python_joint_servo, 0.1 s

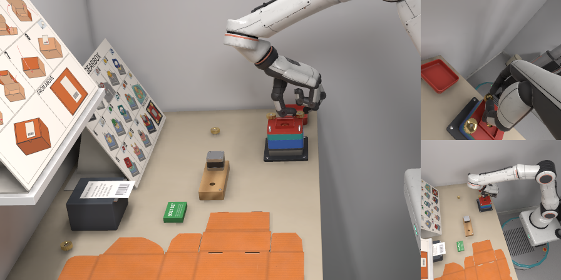R joints 24 23 96 -61 115 111, 432 -278 884, -4 -2 -100, -97 -23 4, 6, tips 23 46 155, 25 85 156, 9 63 94, -14 59 84, -31 58 76. Torso joints 405. Base. Camera 423 1433 1677, 13 -89 -44, -99 -11 -9
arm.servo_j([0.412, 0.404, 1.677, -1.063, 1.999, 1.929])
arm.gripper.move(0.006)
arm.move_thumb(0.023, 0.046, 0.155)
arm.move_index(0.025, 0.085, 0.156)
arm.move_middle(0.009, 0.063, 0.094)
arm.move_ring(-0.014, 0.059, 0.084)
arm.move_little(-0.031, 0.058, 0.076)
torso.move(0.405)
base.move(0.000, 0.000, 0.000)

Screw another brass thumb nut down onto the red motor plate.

arm.servo_j([0.523, 0.525, 1.499, -0.955, 2.239, 2.125])
arm.gripper.move(0.000)
arm.move_thumb(0.025, 0.055, 0.152)
arm.move_index(0.026, 0.077, 0.153)
arm.move_middle(0.009, 0.063, 0.092)
arm.move_ring(-0.014, 0.060, 0.081)
arm.move_little(-0.030, 0.059, 0.075)
